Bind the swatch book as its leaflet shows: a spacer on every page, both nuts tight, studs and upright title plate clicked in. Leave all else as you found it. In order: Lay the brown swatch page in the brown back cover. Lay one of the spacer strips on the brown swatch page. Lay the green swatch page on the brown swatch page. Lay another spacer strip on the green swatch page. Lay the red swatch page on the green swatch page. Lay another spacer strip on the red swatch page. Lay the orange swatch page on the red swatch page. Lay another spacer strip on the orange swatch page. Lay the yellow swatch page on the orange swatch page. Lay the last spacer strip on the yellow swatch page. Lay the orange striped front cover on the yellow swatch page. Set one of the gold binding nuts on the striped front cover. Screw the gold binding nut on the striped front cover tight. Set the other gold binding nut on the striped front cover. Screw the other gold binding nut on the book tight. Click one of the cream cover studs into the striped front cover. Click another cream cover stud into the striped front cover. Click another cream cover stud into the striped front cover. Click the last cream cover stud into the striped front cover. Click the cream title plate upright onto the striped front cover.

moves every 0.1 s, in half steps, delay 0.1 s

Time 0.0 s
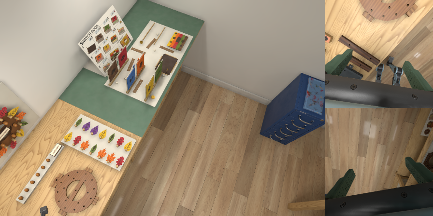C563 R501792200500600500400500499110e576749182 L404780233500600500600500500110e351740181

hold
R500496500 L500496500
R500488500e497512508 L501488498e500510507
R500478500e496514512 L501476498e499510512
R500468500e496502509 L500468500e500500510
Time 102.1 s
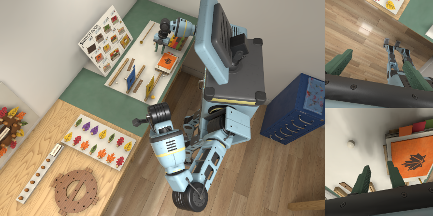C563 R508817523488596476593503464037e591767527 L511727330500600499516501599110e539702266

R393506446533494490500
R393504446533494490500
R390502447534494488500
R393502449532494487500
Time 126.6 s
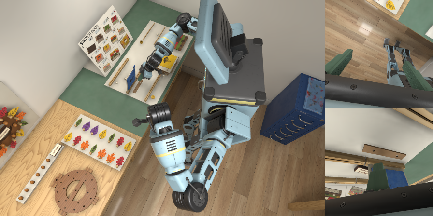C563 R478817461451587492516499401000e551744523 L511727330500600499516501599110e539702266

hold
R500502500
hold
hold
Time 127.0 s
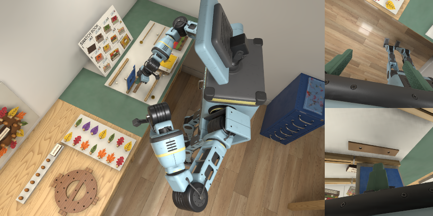C563 R475817457450586494510499400000e547745519 L511727330500600499516501599110e539702265

hold
R500526500503500500500
R500550500
R501552498501500498500
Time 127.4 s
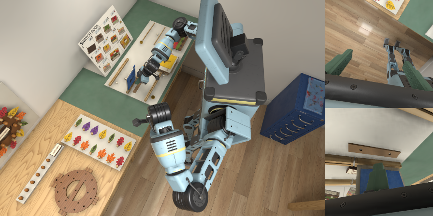C563 R475821457450587495510500400000e547746518 L511727330500600499516501599110e539702265

R500534500
R500518500
hold
hold
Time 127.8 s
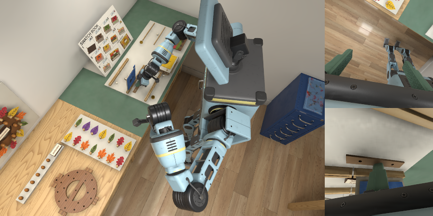C563 R475826457450587495510500400000e547750516 L511727330500600499516501599110e539702265

hold
hold
R503504500
R514504498
R526504495
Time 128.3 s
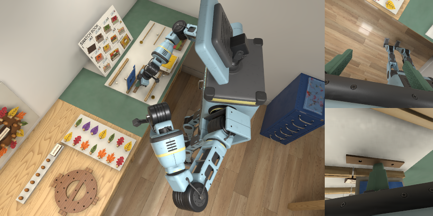C563 R475826457450586496510500400000e547750516 L511727330500600499516501599110e539702265

R534504495
R536504495501500498500e508500509
R536504495e508500509
R536504495e511502508
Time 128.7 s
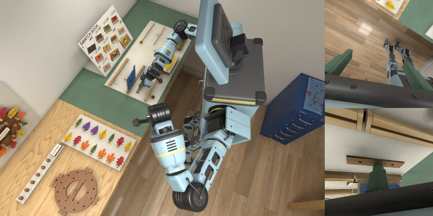C563 R481826456450586496510501400000e549751518 L511727330500600499516501599110e539702265

R535504497
R534504495
R522504497
hold
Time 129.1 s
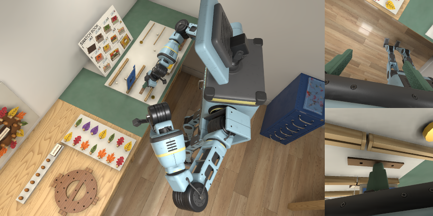C563 R488827455450586496510501400000e551751519 L511727330500600499516501599110e539702265

hold
hold
hold
R500488500509488492536
R500474497520474480500
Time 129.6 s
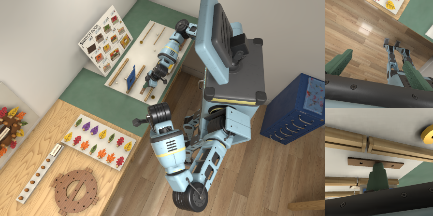C563 R489827455451587496510501401000e552751520 L511727330500600499516501599110e539702265

R495472494533456470500
R496484492540442460500
R496488492539436455500
R496486492536432452500
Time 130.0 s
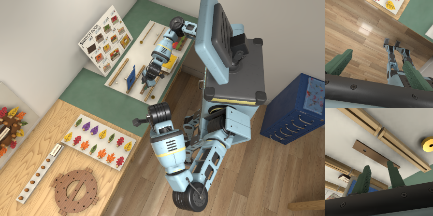C563 R488822454473596505546518413036e541742514 L511727330500600499516501599110e539702266

R498486493529432449500
R498486493523438450500
R499490494517450458500
R501492496510462470500
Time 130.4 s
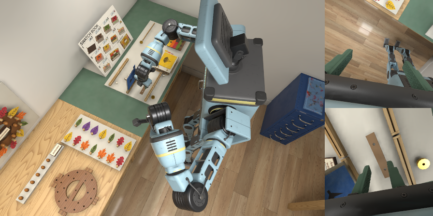C563 R487819452503598519585508448036e529736501 L511727330500600499516501599110e539702266

R501496498505480484500
hold
hold
R500500500500500500500
hold
